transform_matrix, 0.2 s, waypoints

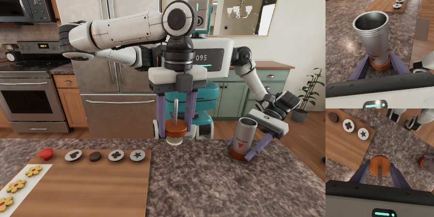R 442 -180 171, 0 -1 -100, -17 99 -1, 65. L 403 77 21, 23 -76 -60, -96 -29 0, 65. Base. Camera 783 -273 411, -88 15 -45, 17 99 0
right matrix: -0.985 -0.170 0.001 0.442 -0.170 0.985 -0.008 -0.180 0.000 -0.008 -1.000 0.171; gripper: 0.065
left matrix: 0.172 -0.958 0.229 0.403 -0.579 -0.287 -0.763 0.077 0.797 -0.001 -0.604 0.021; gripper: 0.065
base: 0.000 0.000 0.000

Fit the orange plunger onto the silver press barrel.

right matrix: -0.956 -0.293 -0.003 0.433 -0.293 0.956 0.000 -0.123 0.003 0.001 -1.000 0.185; gripper: 0.055
left matrix: 0.173 -0.958 0.229 0.403 -0.579 -0.287 -0.763 0.077 0.797 0.000 -0.604 0.021; gripper: 0.055
